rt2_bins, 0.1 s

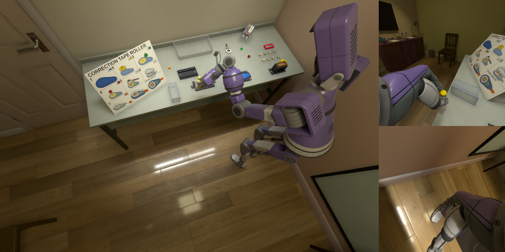R 76 -242 410, 48 19 -86, -87 -1 -49, 96, tips 15 -12 123, 21 106 124, 4 106 125, -13 107 122. L 583 272 975, 52 19 -83, 33 -94 0, 3, tips 15 -35 124, 16 -62 126, 6 -44 68, -10 -41 61. Base. Camera 142 814 1917, 25 -28 -93, -66 -75 5

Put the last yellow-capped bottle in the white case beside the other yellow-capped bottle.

0 128 128 128 128 128 128 0 128 128 128 128 128 128 128 128 128 128 128 128 135 118 120 128 129 130 255 128 128 128 128 128 128 128 128 128 128 128 128 128 128 128
